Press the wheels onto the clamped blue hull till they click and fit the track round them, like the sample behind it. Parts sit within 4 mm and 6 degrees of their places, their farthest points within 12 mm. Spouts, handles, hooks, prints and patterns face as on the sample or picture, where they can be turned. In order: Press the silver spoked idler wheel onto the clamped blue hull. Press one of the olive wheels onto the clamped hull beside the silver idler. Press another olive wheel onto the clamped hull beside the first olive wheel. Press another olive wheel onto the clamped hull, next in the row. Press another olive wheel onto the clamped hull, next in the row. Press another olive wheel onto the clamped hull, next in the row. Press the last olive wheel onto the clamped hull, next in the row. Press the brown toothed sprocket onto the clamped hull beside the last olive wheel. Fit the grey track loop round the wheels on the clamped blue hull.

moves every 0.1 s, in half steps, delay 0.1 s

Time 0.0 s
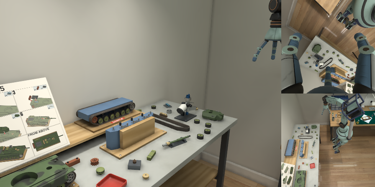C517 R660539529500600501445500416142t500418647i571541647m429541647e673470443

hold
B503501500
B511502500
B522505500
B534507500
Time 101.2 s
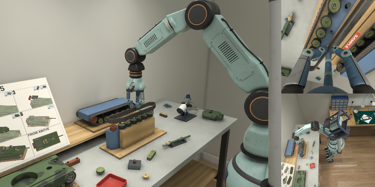C517 R493595508500600499426500567000t500491646i505504645m495504646e555492463

hold
R500502500
hold
hold
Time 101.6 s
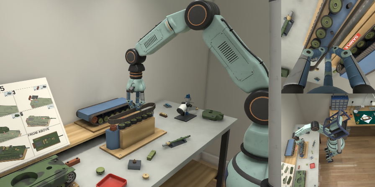C517 R493596509499600499425500566000t500491646i505504645m495504646e555492464

hold
R499508499501498501500
R499516499
R499516499
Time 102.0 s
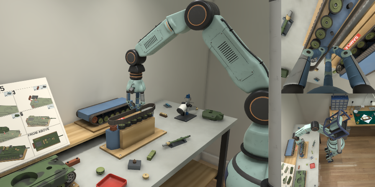C517 R493598508499600500425499566000t500491646i505504645m495504646e554492464

R500512500
R500510500
R500512500
R500514500
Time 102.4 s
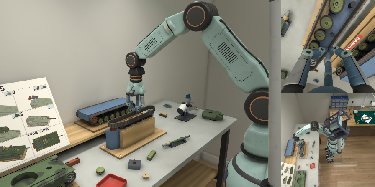C517 R492600508499600500425499566000t500491646i505504645m495504646e554493464

R500516500
R500512500
R500506500
hold
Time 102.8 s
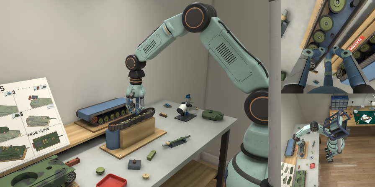C517 R492603508499600500425499566000t500491646i505504645m495504646e553494465

hold
hold
R500508500
R500514500
R500510500500498500500
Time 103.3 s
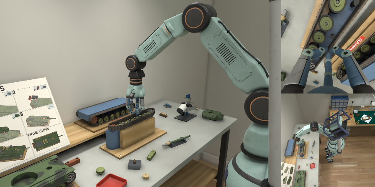C517 R492604508499600500425499566000t500491646i505504645m495504646e552495465

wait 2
Rt500526483i470482472m529482472
Rt500509495i488493492m512493492
Rt500499500i501500500m499500500
Rt500497500i503501500m498501500
Rt500495500i504502500m496502500
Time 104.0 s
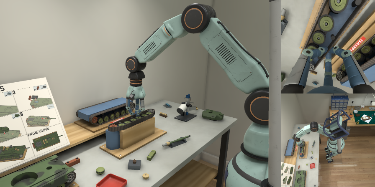C517 R492604508499600500424499565002t500490646i506505646m494505646e552495465

Rt500491500i507503500m492504500
Rt500491500i508503500m491504500
Rt500497501i507502501
R500498500t500495501i508503501m493503500
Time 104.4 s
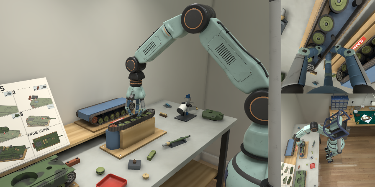C517 R492605508499600500424499565017t500482645i513508646m486508646e552495465

R501484501t500491501i508504500m493504500
R500468500t500490500i506504500
R499456496t500492500
R497450491500502500500t500492500i505503500m494503500
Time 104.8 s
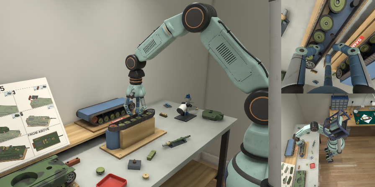C517 R492602508499600500424499565031t500476646i520511646m480512646e553494465

R495440483i507504500m493504500
R495428474500502497500
R496432473500502497500
R495444477
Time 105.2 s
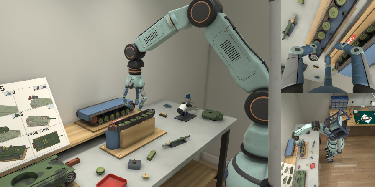C517 R492586504500600500425499566047t500468646i527516646m473516646e558487459

R496464487500502500500
R497484494
R499494499
hold
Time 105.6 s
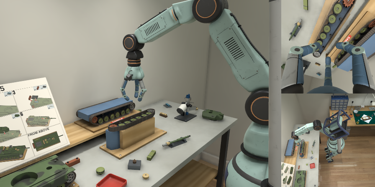C517 R491580501500600501426499567049t500468646i528516646m472516646e560486457

R501500499
hold
R500500500
hold
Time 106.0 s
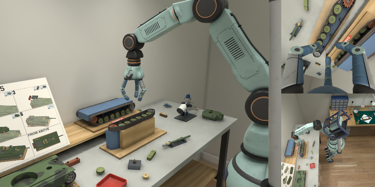C517 R491579501500600500426499567049t500468646i528516646m472516646e560486457

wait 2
R500516497t500496500i504502500m496502500
R499530493
R496538493
R497540494
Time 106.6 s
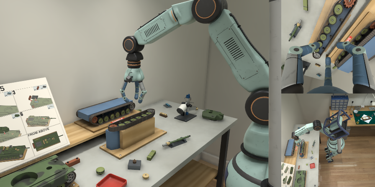C517 R491584500500600500426500567055t500464646i531518646m469518646e558487457

R499542493
R499540493
R499536493
R499530493
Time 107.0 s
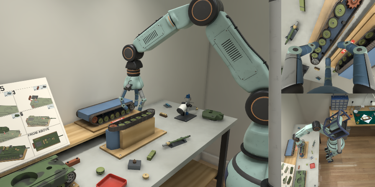C517 R490593499500600500426500567057t500464646i532518646m468518646e556489459

R499518496
R500506500
R500510500
R500520500
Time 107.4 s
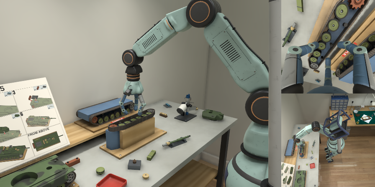C517 R490596498500600500426499567057t500464646i532518646m468518646e554490459

R500524500
R500520500
R500512500
R500506500499500499500
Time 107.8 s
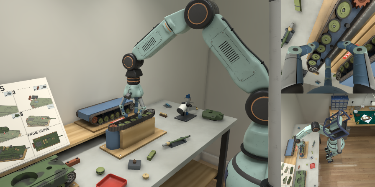C517 R490600498500600501426499567057t500463646i532518646m468518646e553491460

Ri500500501m500500501
Rt500502500i497498500m503499500
R501502499t500506499i493496499m508496499
R500482500t500510498i488494497m512494497
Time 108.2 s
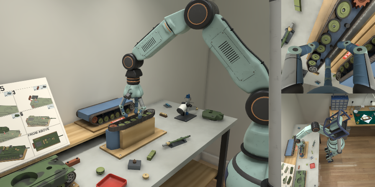C517 R490600498500600500426500567057t500463646i532518646m468518646e553491460

R500454500t500507498i492496498m508495498
R500424500t500496501i505503502m494503502
R500410500
R500430500m492505502
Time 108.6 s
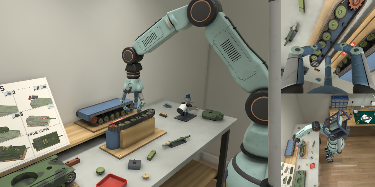C517 R490591498500600500426500567040t500470645i523514644m477514645e556488458

R500468500
Rt500499500i502501500
hold
R500500500
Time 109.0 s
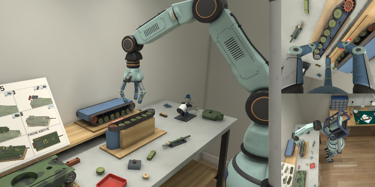C517 R490581498500600500426500567056t500464647i531518647m469518647e559486456

hold
hold
hold
hold
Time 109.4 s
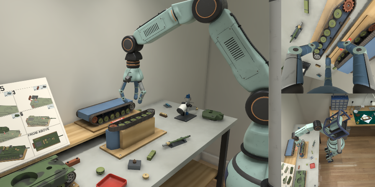C517 R490581498500600500426500567057t500464647i532518647m469518647e559486456

hold
hold
hold
hold
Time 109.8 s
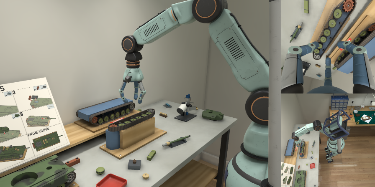C517 R490581498500600500426500567057t500464647i532518647m469518647e559486456

done
